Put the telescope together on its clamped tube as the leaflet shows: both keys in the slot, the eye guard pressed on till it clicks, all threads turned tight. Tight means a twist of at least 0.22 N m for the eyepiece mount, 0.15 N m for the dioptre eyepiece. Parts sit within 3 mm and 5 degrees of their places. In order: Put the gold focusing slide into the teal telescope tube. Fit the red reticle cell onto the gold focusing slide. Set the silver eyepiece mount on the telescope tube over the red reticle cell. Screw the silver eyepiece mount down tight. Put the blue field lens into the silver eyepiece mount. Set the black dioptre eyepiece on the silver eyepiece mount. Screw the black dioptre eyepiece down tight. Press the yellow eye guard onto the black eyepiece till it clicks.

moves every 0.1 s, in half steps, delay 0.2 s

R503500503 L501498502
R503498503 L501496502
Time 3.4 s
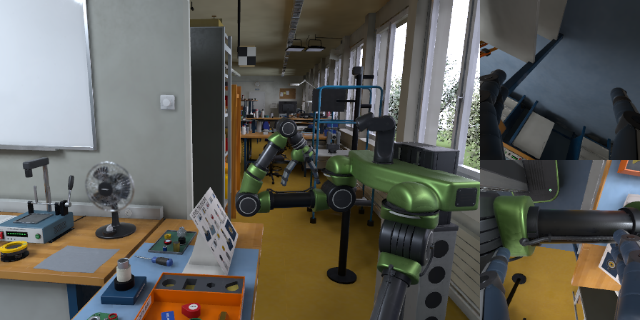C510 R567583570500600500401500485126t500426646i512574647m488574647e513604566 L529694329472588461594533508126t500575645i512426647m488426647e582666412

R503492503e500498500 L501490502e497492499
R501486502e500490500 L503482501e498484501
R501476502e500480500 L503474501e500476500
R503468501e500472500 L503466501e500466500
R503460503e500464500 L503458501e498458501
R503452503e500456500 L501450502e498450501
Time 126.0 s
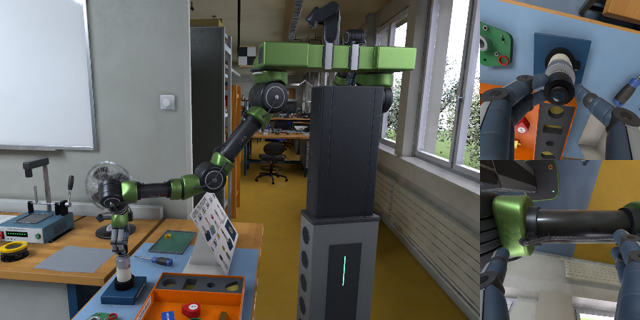C510 R638484620500600500481500598126t500425645i512574647m488574647e632506674 L398634520500600500507500600030t500525645i512477646m488477646e476571536

L501498497500378500500
L504498499502360499500
L504498501503352501500i500498500m500498500
L502496499501350502500t500501500i500498500
L502498499501350502500
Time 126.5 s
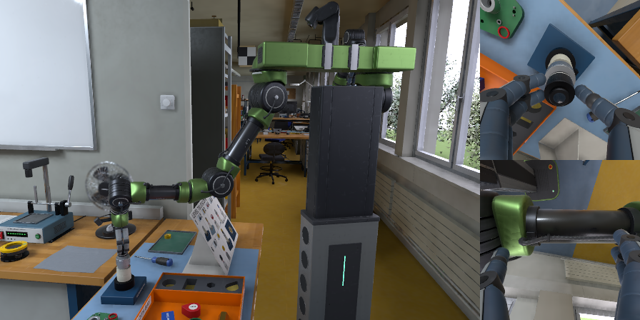C510 R638485620500600500481500598126t500425645i512574647m488574647e632506674 L397634520501600499446501584036t500527645i512474646m488475646e484577539

L499498498499358504500t500497500i500504500m500503500
L499498498499398504500
L500496500499450504500i500505500m500504500
L502498499499522503500t500498500i500502500m500501500
L504498499498582501500t500488497i500509498m500509498
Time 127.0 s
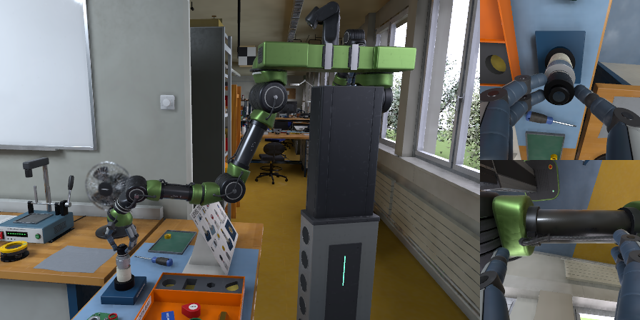C510 R638485620500600500481500598126t500425645i512574647m488574647e632506674 L397634520501600501400501509033t500526645i512476646m488475646e495584547

L502498499500622500500t500479492i500516494m500516495
L501498497500640500500t500478490i500518493m500517494
L502498499503648501500t500479492i500516494m500515495
L501496497503650501500t500482494i500515496m500514496
L501496497504652501500t500483494i500514496m500513496
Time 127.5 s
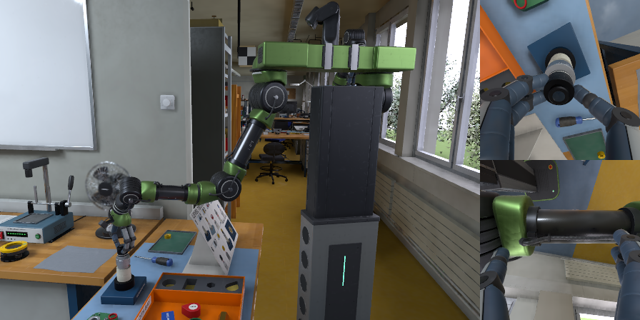C510 R638484620500600500481500598126t500425645i512574647m488574647e632506674 L397634520501600499423502564027t500523644i512478646m488478646e491582543

L502496499504644501500t500487496i500511497m500510497
L502496499504606501500t500495499i500504499m500503499
L502496499504554501500t500501500i500499500m500499500
L499496498502480499500t500502500i500498500m500498500
L499498498500420500500t500502500i500498500m500498500
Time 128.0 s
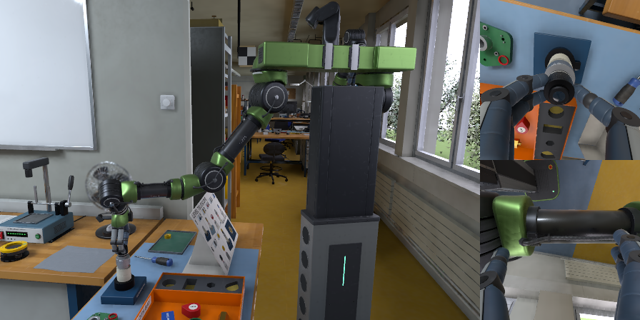C510 R638485620500600500481500598126t500425645i512574647m488574647e632506674 L398634520500600500504500600029t500524644i512477646m488477646e477572537

L502498499500378500500i500498500
L504498499500360500500m500499500
L504496499503352501500
L502496499501350502500
L502498499501350502500
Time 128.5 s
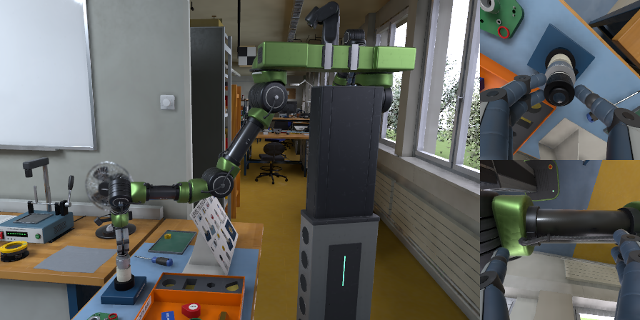C510 R638485620500600500481500598126t500425645i512574647m488574647e632506674 L397634520501600499438501578035t500526645i512475646m488475646e487579541

L500498500501358502500t500502501i500503501m500503501
L500498500499398504500t500498500i500503500m500502500
L500496500499450504500t500486496i500511497m500510497
L502496499499522503500t500474490i500519493m500518493
L502498499500582500500t500476490i500519493m500519493
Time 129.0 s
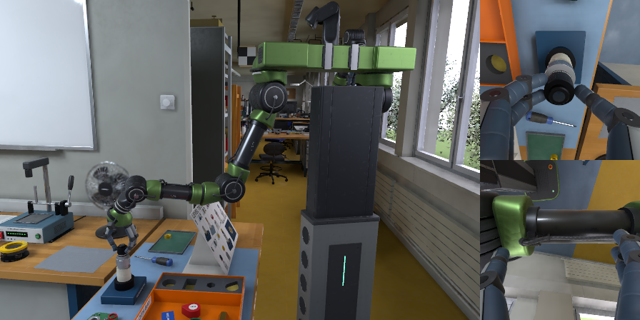C510 R638485620500600500481500598126t500425645i512574647m488574647e632506674 L397634520501600500400501509033t500526645i512476647m488476646e495584547

L502496499500622500500t500483494i500514495m500514496
L504496499501642502500t500484495
L504496499503648503500t500485495m500513497
L504496499503650501500i500513496m500513496
L502496499504650501500
